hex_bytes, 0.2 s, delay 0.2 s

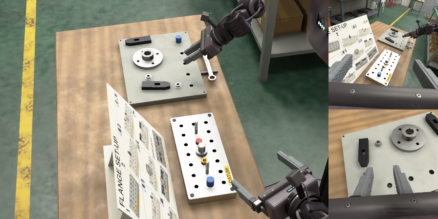R 41 1116 1357, -76 65 6, 8 0 100, 35. L 171 868 668, -46 28 84, 85 -13 51, 110. Base. Camera 1208, -3 71 70, 100 4 0

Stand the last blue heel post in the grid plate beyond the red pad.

84CA598857707E4873AD9800800800800800800000800800800
